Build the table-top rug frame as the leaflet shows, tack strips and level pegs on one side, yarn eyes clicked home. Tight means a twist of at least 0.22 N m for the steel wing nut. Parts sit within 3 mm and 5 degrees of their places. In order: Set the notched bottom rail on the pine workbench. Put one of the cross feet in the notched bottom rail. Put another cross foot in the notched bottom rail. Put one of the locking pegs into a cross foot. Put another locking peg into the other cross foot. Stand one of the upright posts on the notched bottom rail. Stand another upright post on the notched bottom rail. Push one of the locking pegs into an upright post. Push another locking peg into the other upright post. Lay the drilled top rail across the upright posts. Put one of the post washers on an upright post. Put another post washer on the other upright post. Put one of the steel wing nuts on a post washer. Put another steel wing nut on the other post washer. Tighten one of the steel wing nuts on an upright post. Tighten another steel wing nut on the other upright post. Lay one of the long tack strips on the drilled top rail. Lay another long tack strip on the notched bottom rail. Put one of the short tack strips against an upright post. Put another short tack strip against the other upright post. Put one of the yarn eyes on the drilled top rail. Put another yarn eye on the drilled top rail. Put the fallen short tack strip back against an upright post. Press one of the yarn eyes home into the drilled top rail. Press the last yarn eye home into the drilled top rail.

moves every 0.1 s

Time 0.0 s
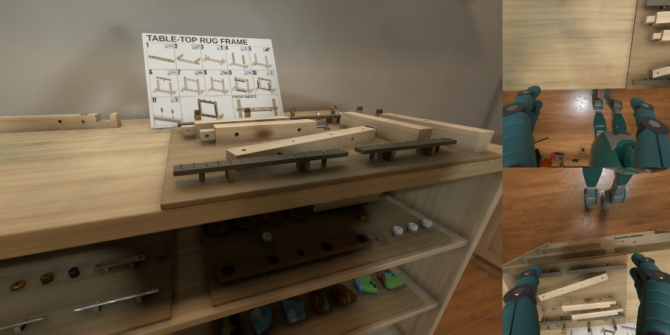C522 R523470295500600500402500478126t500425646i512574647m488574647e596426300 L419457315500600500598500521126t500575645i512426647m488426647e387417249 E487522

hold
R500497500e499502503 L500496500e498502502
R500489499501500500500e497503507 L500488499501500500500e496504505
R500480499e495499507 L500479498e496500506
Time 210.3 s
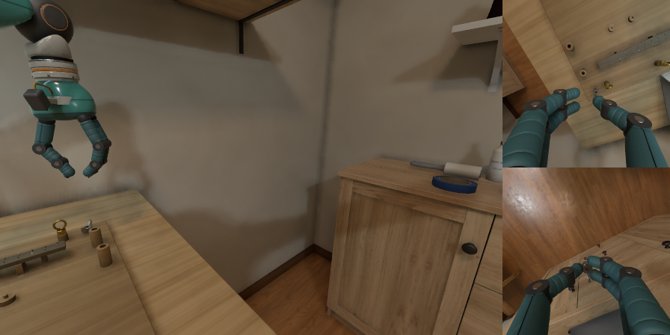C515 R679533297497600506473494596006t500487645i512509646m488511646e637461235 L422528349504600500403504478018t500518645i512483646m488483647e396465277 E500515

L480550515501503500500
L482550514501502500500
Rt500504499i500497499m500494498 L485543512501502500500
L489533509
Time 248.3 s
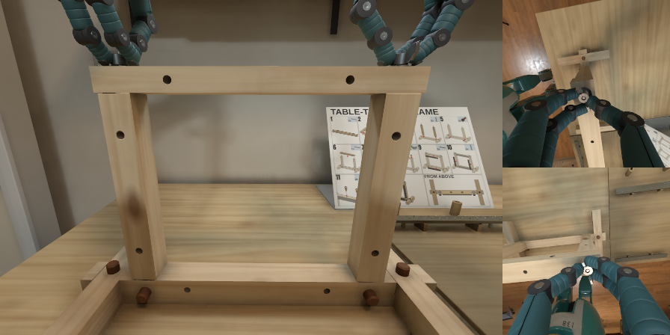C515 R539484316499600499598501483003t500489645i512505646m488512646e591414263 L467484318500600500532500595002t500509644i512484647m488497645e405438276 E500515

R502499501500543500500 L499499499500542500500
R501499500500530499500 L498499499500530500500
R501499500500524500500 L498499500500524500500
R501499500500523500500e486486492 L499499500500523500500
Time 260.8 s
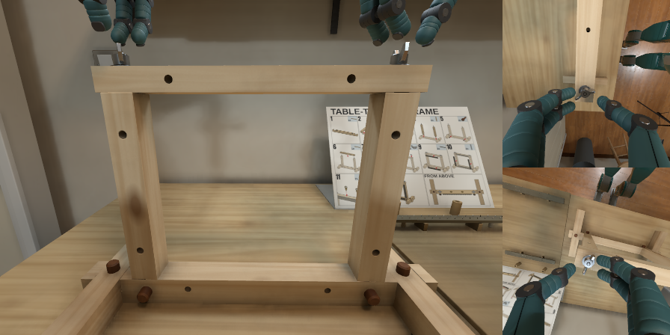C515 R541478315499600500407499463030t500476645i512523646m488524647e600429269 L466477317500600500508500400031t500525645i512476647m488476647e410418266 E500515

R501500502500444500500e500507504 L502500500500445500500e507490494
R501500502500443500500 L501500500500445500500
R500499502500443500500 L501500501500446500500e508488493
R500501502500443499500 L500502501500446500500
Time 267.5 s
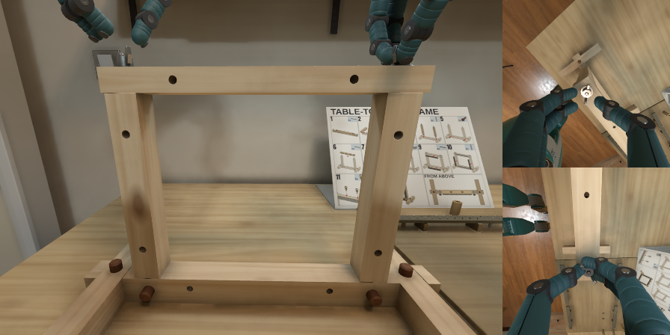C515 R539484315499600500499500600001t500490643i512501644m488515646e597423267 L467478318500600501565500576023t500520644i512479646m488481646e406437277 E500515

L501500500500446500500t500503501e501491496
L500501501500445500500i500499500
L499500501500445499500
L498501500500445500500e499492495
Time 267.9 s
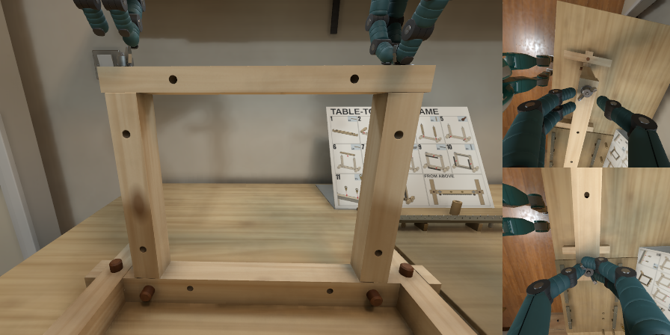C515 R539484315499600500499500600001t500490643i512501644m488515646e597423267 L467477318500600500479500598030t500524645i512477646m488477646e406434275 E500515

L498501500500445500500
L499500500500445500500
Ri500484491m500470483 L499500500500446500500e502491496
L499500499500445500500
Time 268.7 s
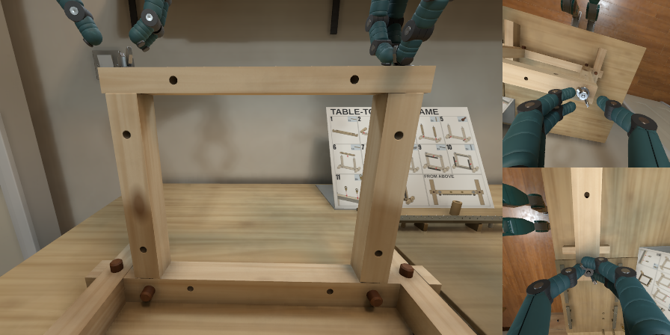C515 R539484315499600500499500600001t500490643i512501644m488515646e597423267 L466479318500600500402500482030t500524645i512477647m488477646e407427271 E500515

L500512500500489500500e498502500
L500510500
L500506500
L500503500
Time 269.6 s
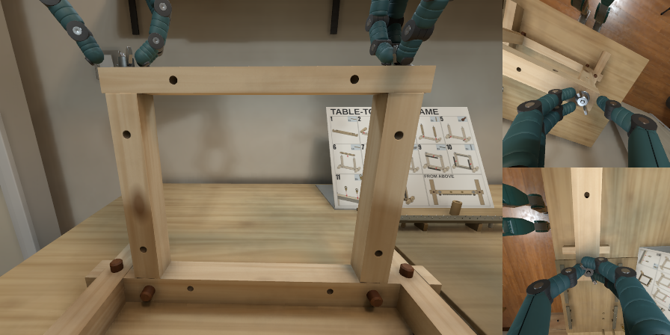C515 R539484315499600500499500600001t500490643i512501644m488515646e597423267 L466483318500600500407500464029t500523645i512477647m488478646e406428271 E500515

L502500503t500495500i500505500
Lt500496500i500505500m500504500
Lt500496500i500505500
Lt500496500i500505500m500504500
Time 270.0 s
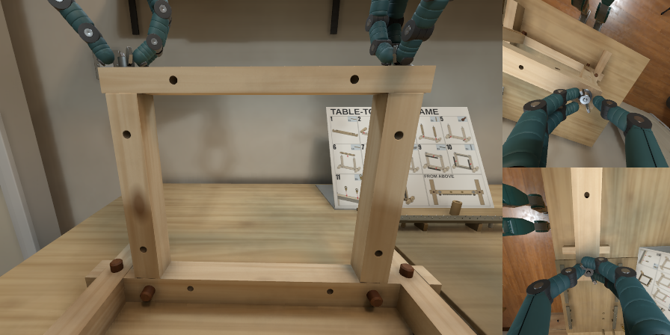C515 R539484315499600500499500600001t500490643i512501644m488515646e597423267 L466483319500600500407500464018t500518645i512484647m488483646e407428272 E500515

Lt500496500i500505500m500504500
R500499500499502500500 L500500500499502500500t500496500i500500499m500504500
R500499500500508500500 L500500501499514500500t500496500i500499499m500504500
R500499501500515500500e497495498 L500500501500528500500t500501500m500504500
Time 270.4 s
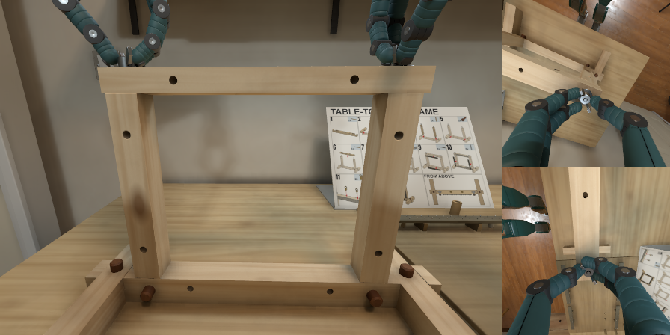C515 R539484315499600500504500600001t500490643i512501644m488515646e597423267 L466483319500600499404500473012t500514646i512484647m488487646e407429273 E500515

R500499501500519500500i500485492m500469483 L501500500501534500500t500501500m500504501
R500499501500519500500 L501500499500532500500i500501500m500504501
R500499501500512500500 L500501499500520500500i500501500m500505500
Lm500503500
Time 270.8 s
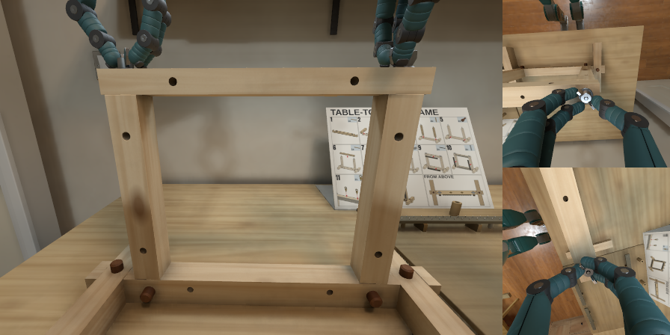C515 R539484315499600500526500597001t500490644i512500644m488515646e596421266 L467484319500600500401500514013t500516646i512480647m488492647e407431274 E500515

L499500500500501500500t500486494i500512495m500509495
Lt500474486i500523490m500517490
R501499500499503500500t500529482i500485491m500466480 L500500500500502500500t500465478i500533484m500524485
R500499501499511500500t500530480i500483490m500465479 L501499499500514500500t500466477i500534483e501500501
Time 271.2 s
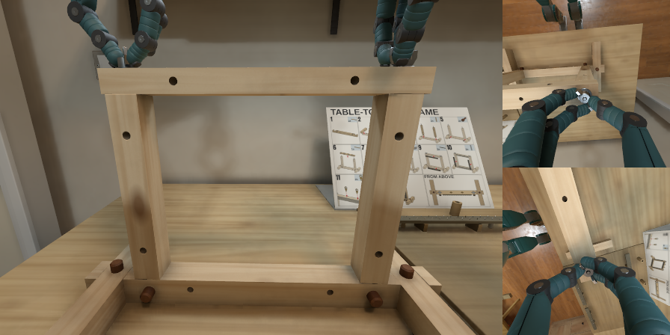C516 R539484315499600500527500596001t500490644i512500644m488515646e596421266 L466484319500600500401500516003t500511644i512482646m488500642e407431274 E500515

R500499501500520500500t500531479i500483489m500465478 L502499499500527500500t500467477m500518489
R501499501500517500500e496495498 L502499499500522500500
L501499499500510500500
hold
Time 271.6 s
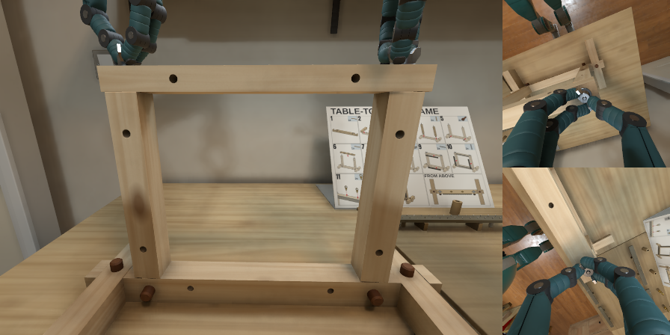C516 R539484315499600500544500590001t500490644i512500644m488516646e595420265 L467483319500600500409500541001t500510643i512484646m488500642e407432274 E500515

hold
R500499501500512501500 L501499499500516500500e501499500
R501499501500521501500 L501499499500529500500
R501499501500516500500 L501499499500522500500
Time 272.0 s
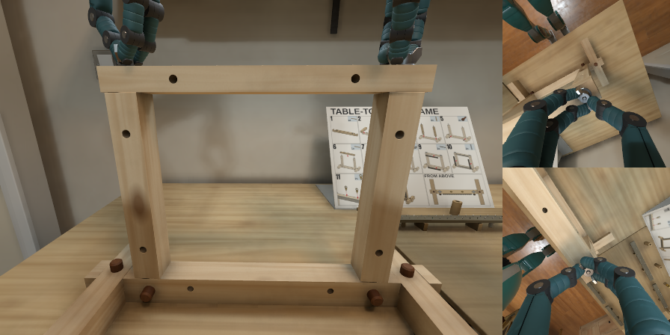C515 R539484316499600500556500583001t500490644i512500644m488515646e595419265 L467484319500600500419500559001t500510643i512483646m488500643e407432275 E500515

L501499499499509500500
hold
L500499499500502500500i500532482m500517490
Ri500484490m500464478
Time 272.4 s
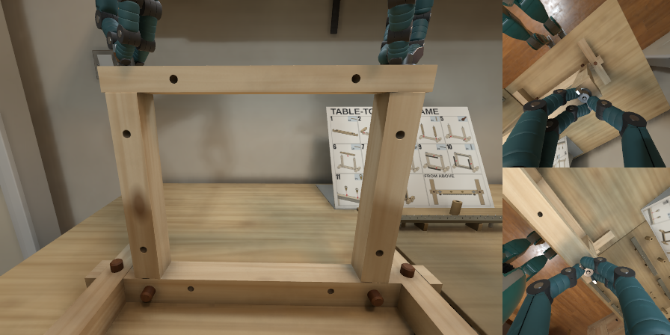C516 R539484316499600500560500580000t500490644i512500644m488515646e595419265 L467484319500600499424501564001t500510643i512483646m488500642e407433275 E500515

L500499499500503500500
L500499499500512500500
L501499499500520500500
L501499499500515500500
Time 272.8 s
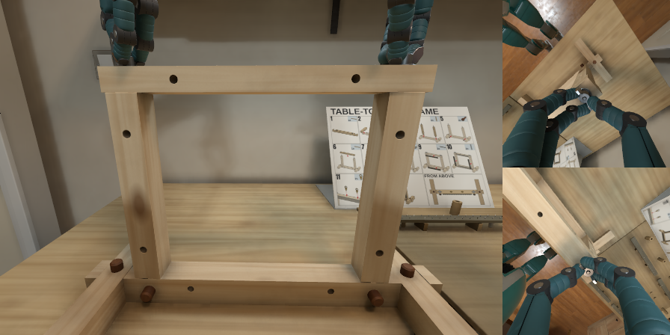C515 R539484316499600500560500580000t500490644i512500644m488515646e595419265 L467484319500600500434500575001t500510643i512483646m488500643e407434275 E500515

L500499499500507500500
Li500533482m500516492
hold
L500499499500504500500
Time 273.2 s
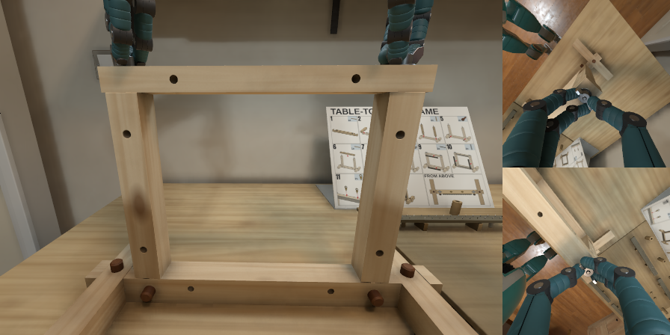C515 R539484316499600500560500580000t500490644i512500644m488515646e595419265 L467484319500600500437501578002t500510643i512483646m488500643e407434276 E500515

L500499499500517500500e501499500
L501499499500528500500
L501499499500522501500
L500499499500510501500
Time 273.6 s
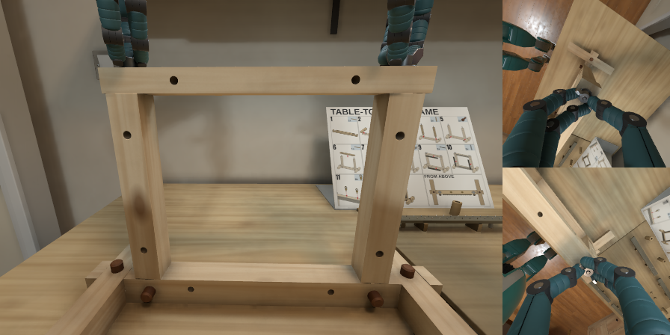C515 R539484316499600500560500580000t500490644i512500644m488515646e595419265 L468484319500600500458500591002t500510643i512483646m488501643e407435276 E500515

hold
Ri500485491m500464477
L500499499500504500500i500534481m500515492
L500499498500512500500
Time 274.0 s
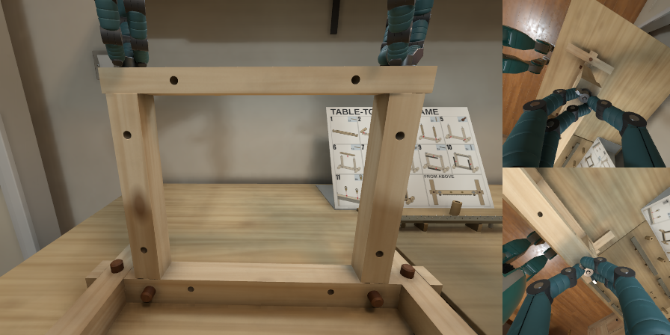C515 R539484316499600500560500580000t500490644i512500644m488515646e595419265 L468484319500600500461500592002t500510643i512483646m488501643e407435276 E500515

L500499498500520500500
L500499498499516500500
L500499499
L500499499500504501500
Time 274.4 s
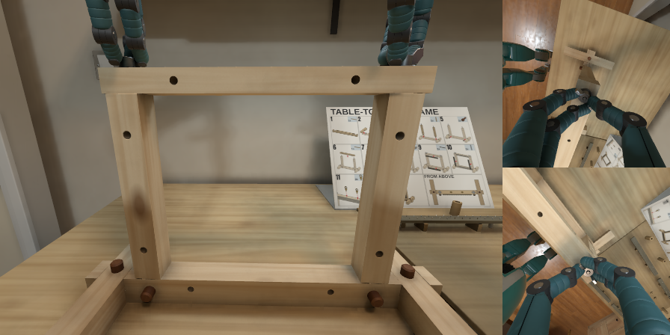C515 R539484316499600500560500580000t500490644i512500644m488515646e595419265 L468484319500600499478501598002t500510644i512483646m488501643e407436276 E500515

R500499500500502500500
hold
hold
R501499501t500524486i500489494m500471485 Lt500474484i500527486m500510494
Rt500509496i500496498m500489496 Lt500491496i500510497m500504499
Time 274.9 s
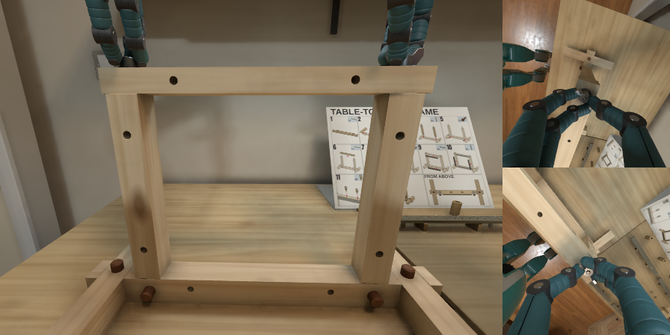C515 R539484316499600500560500580001t500490644i512500644m488515646e595419265 L468484319500600500479500598002t500511644i512482646m488501643e407436276 E500515

Rt500499500i500501500m500501500 Lt500501500i500499500m500499500
Rt500498500i500502500m500502500 L500499499500502500500t500502500i500498500m500498500
Rt500498500i500503500m500504500 Lt500502500i500497500m500497500
Rt500497500i500504500m500504500 Lt500502499i500497499m500495500
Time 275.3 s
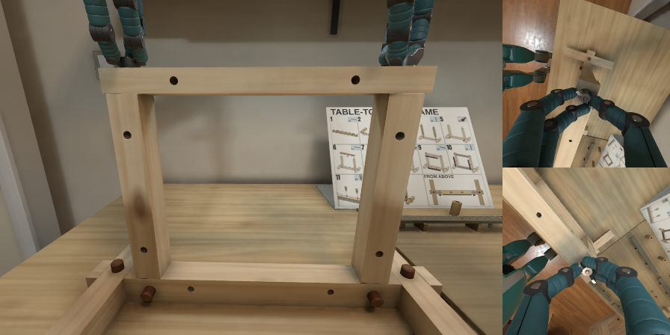C515 R539484316499600500561500579008t500486645i512503644m488518646e595419265 L468484319500600500480500598009t500515644i512479647m488499643e407436276 E500515

Rt500492500i500516501m500507500 Lt500507500i500494500m500481502
Rt500490500i500516502m500504500 Lt500509501i500494500m500477503
Rt500491501i500513502m500501500 Lt500506501i500496500m500484502
Rt500498500i500507501m500498500 Lt500502501i500501500m500494501
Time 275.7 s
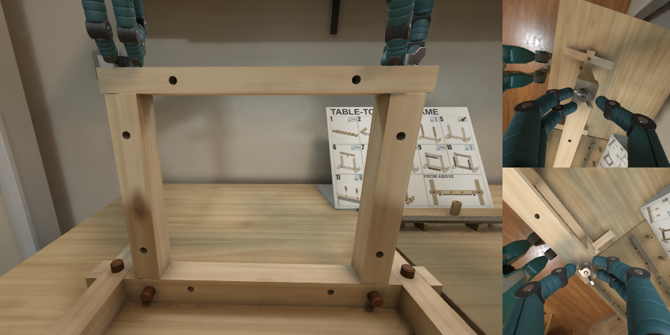C515 R540484316499600500562500579028t500476645i512518646m488522646e595419265 L468484319500600499481501598029t500522645i512474646m488479646e407436276 E500515

Rt500501501 Li500504500
R499498500t500502500m500499500 L500497500i500505500
R500494500 L500493500
R500484500t500501500 L500484500
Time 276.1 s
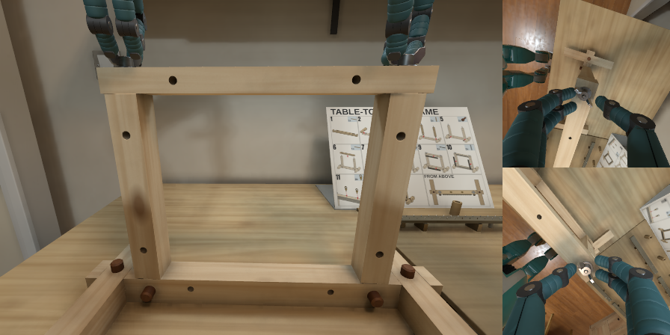C515 R539482316499600500561500579026t500477645i512520646m488521646e595419265 L468481319500600499481500598027t500522645i512477647m488479646e407436276 E500515

R500476499 L500477500i500502500e505487496
R500475500 L500475499
R500479500 L500479499
R500488500 L500488500
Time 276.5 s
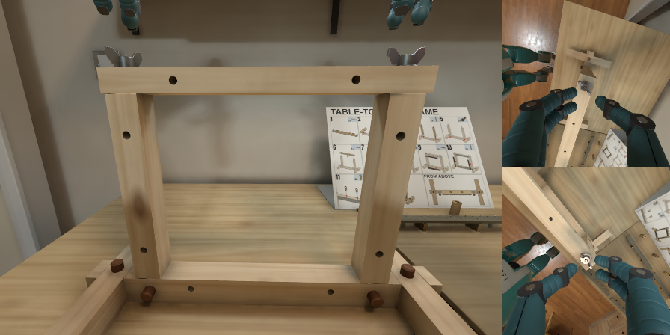C515 R539472316499600501561500579026t500478645i512520646m488521646e594416263 L468472319500600500481500598026t500522645i512479646m488479646e409431275 E500515

R500496500
hold
hold
L500499500
B500499501
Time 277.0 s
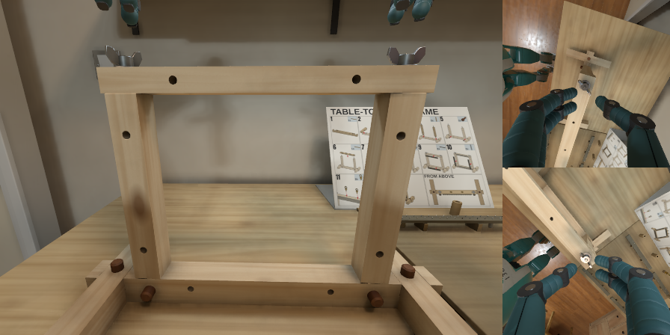C515 R539472316499600500561500579026t500478645i512520646m488521646e594416263 L468471319500600500481500598026t500522645i512479646m488479646e409431275 E500515

B499496503
B498493505
B497490506
B496487508
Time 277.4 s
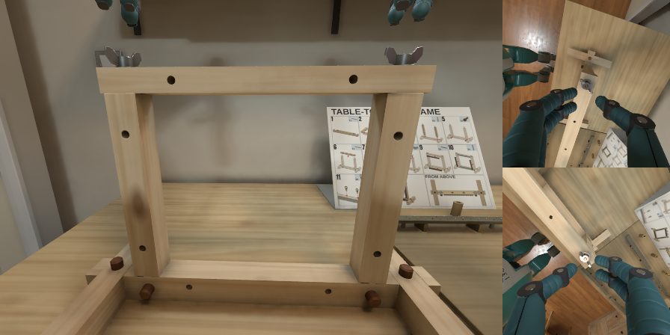C516 R539472316499600500561500579026t500478645i512520646m488521646e594416263 L468471319500600499481500598026t500522645i512479646m488479646e410431275 E500515

B495484510
B494482512
B494480514
B494477515
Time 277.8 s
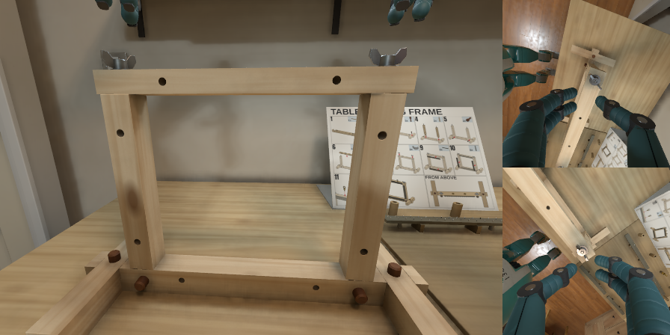C515 R539472316499600500561500579026t500478645i512520646m488521646e594416263 L468471319500600500481500598026t500522645i512479646m488479646e410431274 E500515

B493474516
B492472518
B491470520
B491469521
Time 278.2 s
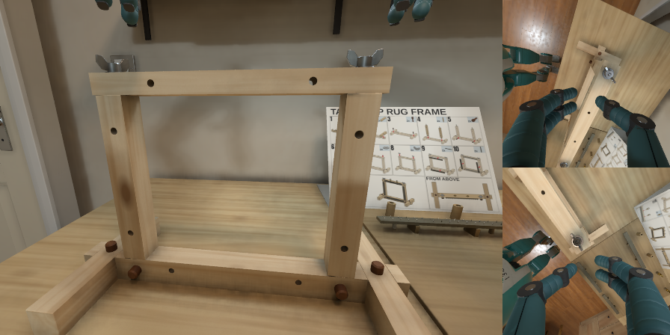C515 R539472316499600500561500579026t500478645i512520646m488521646e594416263 L468471319500600500481500598026t500522645i512479646m488479646e409431275 E500515

B491467521
B490465522
B490464523
B489463525
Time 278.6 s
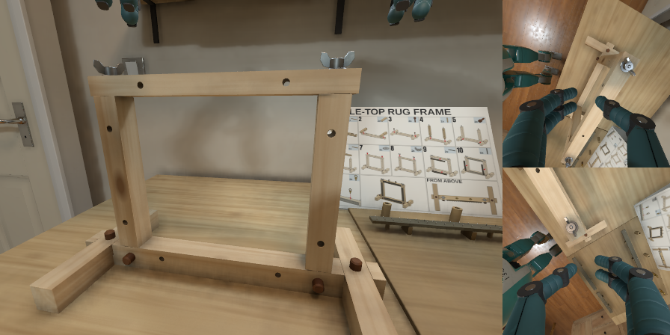C516 R539472316499600500561500579026t500478645i512520646m488521646e595416263 L468471319500600500481500598026t500522645i512479646m488479646e411431274 E500515

B489462525
B489461525
B489461525
B489460526
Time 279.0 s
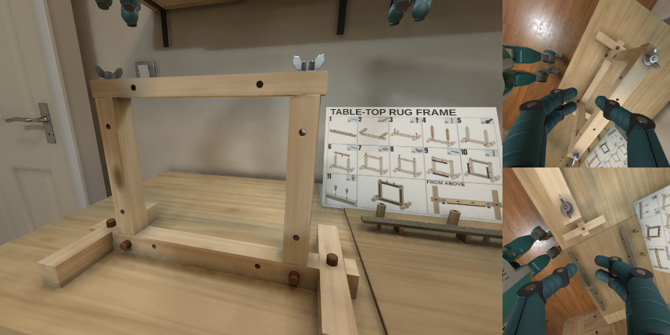C515 R539472316499600500561500579026t500478645i512520646m488521646e594416263 L468471319500600500481500598026t500522645i512479646m488479646e409431275 E500515

B489460526
B489460526
B489461526
B489461525
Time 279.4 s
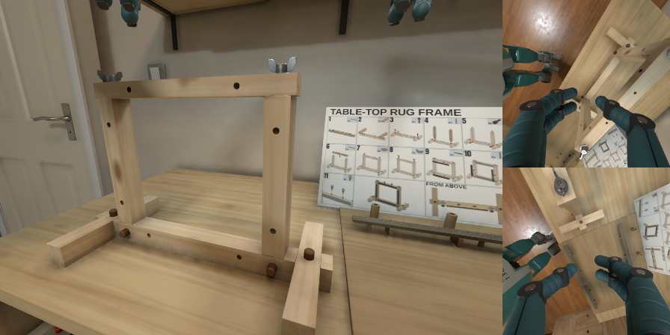C515 R539472316499600500561500579026t500478645i512520646m488521646e595416263 L468471319500600500481500598026t500522645i512479646m488479646e411431274 E500515

B490462525
B490463524
B490465523
B490466522
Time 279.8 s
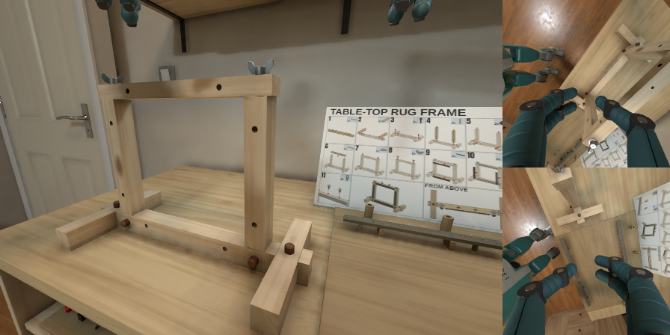C515 R539472316499600500561500579026t500478645i512520646m488521646e595416263 L468471319500600500481500598026t500522645i512479646m488479646e410431274 E500515

B491467521
B491469520
B492471519
B492473518
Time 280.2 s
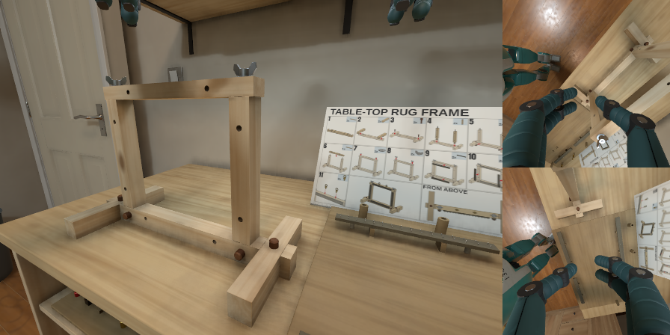C515 R539472316499600500561500579026t500478645i512520646m488521646e593416263 L468471319500600500481500598026t500522645i512479646m488479646e409431275 E500515

B493475516
B493478514
B494480513
B495483512
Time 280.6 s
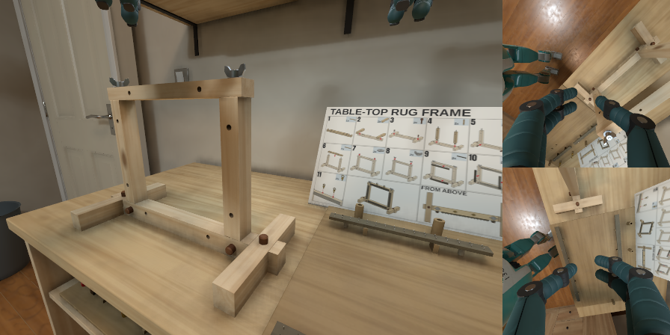C515 R539472316499600500561500579026t500478645i512520646m488521646e593416263 L468471319500600500481500598026t500522645i512479646m488479646e409431275 E500515

B496486510
B497488507
B497491505
B498494504
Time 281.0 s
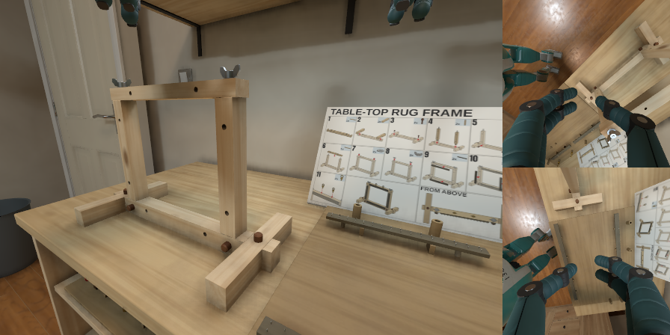C515 R539472316499600500561500579026t500478645i512520646m488521646e593416263 L468471319500600500481500598026t500522645i512479646m488479646e409431275 E500515

hold
hold
hold
R506514506t500496500i500505500m500504500 L508509496500492502500t500504500i500496500m500496500
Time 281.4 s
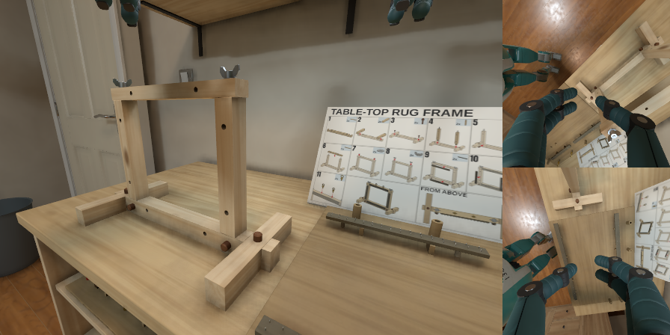C516 R539472316499600500561500579026t500478645i512520646m488521646e594416263 L468471319500600500481500598026t500522645i512479646m488479646e410431275 E500515

R513530512500499500500 L518519490501482505500
R519544517500498500500 L526529486501474507500
R522551521500497500500e509521511 L531534484502469508500e524500510
R523554522500497500500e507523512 L532538482503467507500e529498510
